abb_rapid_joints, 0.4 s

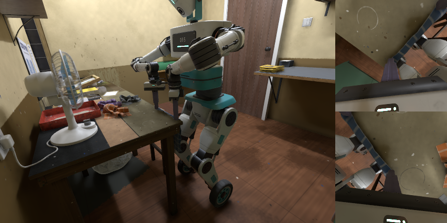R joints 56 44 -85 135 60 -94 40, 268 -143 766, 0 0 -100, 75 -66 0, 0. L joints 83 25 -111 129 70 -76 67, 264 77 766, 0 0 -100, -66 -75 0, 0. Torso joints 321. Base. Camera 714 744 1134, -47 -79 -38, -84 53 -6
T_ROB_R: MoveAbsJ [56.0,44.2,-85.0,135.4,59.6,-93.7,40.5], vmax, fine, tool0;
T_ROB_R: g_MoveTo 0.0;
T_ROB_L: MoveAbsJ [83.2,25.4,-111.2,129.5,69.6,-75.8,66.6], vmax, fine, tool0;
T_ROB_L: g_MoveTo 0.0;
Set_torso [321.5];
Set_base [0.0,0.0,0.0];

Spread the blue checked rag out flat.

T_ROB_R: MoveAbsJ [55.7,44.2,-85.3,135.1,59.4,-93.5,40.4], vmax, fine, tool0;
T_ROB_L: MoveAbsJ [82.9,25.3,-111.5,129.2,69.4,-75.7,66.5], vmax, fine, tool0;
T_ROB_L: g_MoveTo 1.7;
Set_base [-0.2,0.0,0.0];
